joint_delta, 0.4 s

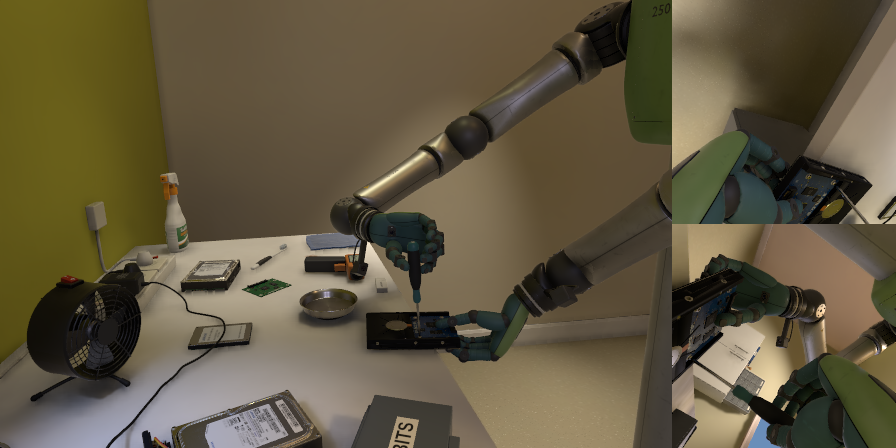R joints 53 16 -65 35 -37 90 -18, 583 -18 136, 30 95 -11, -95 31 -1, 13, tips 14 30 126, 21 59 125, 4 58 123, -12 66 122, -27 70 109. L joints 63 15 -126 87 -9 -52 -80, 527 -25 4, 84 -54 -6, -4 -18 98, 10, tips 16 -30 126, 22 -57 124, 4 -54 121, -12 -53 120, -28 -62 109. Camera 878 607 373, -25 -94 -24, -96 27 -4

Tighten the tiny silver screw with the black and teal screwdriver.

R487542485602490419521487t502528490i499487495m501489495r500500501l500500500 L499499499498501500500490t499478493i499509496m500505497r500500500l500499500
